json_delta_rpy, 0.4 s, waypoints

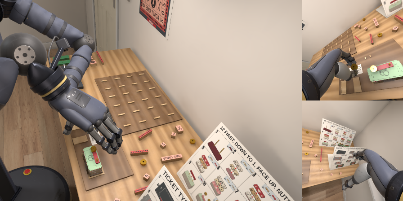R 572 -214 466, 0 0 -100, 100 0 0, 96, tips 15 -12 123, 21 106 124, 4 106 125, -13 107 122, -28 104 102. L 431 96 126, 0 0 -100, -69 -73 0, 18, tips 15 -31 124, 24 -64 125, 6 -63 125, -10 -43 56, -22 -42 51. Base. Camera 730 -554 882, -8 77 -64, 98 18 10

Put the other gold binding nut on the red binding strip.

{"right": {"position": {"x": -0.1, "y": -0.1, "z": 0.2}, "thumb": {"thumb_x": -0.1, "thumb_y": 0.0, "thumb_z": 0.0}}, "left": {"position": {"x": 29.9, "y": -57.4, "z": -1.4}, "rotation": {"roll": 0.0, "pitch": 0.2, "yaw": 30.5}, "grip": 0.03, "thumb": {"thumb_x": 0.0, "thumb_y": -5.1, "thumb_z": -1.0}, "index": {"index_x": -1.0, "index_y": 5.0, "index_z": -0.9}, "middle": {"middle_x": 0.0, "middle_y": 2.2, "middle_z": -0.8}, "ring": {"ring_x": -1.0, "ring_y": 0.3, "ring_z": -0.3}, "little": {"little_x": 0.6, "little_y": 0.8, "little_z": 0.4}}, "base": {"forward": 0.0, "left": 0.1, "turn_left": 0.0}}
